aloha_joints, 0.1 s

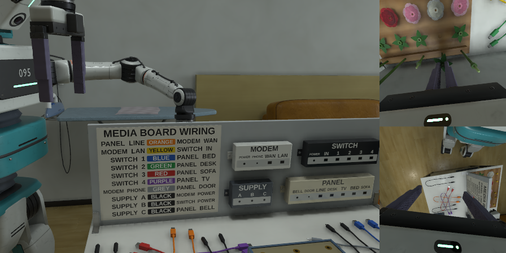R joints 141 38 -103 108 -47 97 -113, 342 -149 453, 0 0 -100, 0 100 0, 128. L joints 93 36 -107 77 101 -68 -34, 559 200 140, 4 -14 -99, 95 30 0, 13. Torso joints 400. Base. Camera 692 -777 538, -12 97 -23, 99 13 2
[1.617, 0.629, -1.872, 1.342, 1.760, -1.187, -0.595, 0.10, 2.465, 0.665, -1.806, 1.877, -0.813, 1.693, -1.967, 1.00, 0.400, 0.000, 0.000, 0.000]

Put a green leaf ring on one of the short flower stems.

[1.609, 0.627, -1.873, 1.339, 1.756, -1.181, -0.596, 0.10, 2.465, 0.664, -1.806, 1.876, -0.813, 1.693, -1.967, 1.00, 0.400, 0.000, 0.000, 0.000]
